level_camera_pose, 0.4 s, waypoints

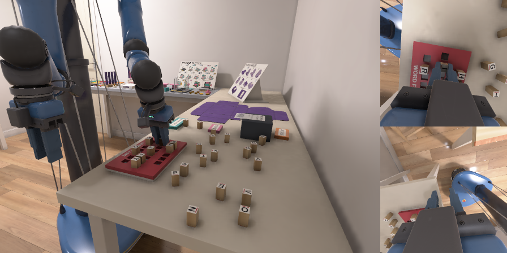R -316 207 398, 0 100 0, -94 0 35, 30. L -88 251 593, 11 95 30, 94 0 -35, 17. Base. Camera 289, 1 32 95, 100 -2 0
R421552350500600500406500535030 L478563398511595530594500465017 B500500500

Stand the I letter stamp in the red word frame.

L478563399512594531594500465030
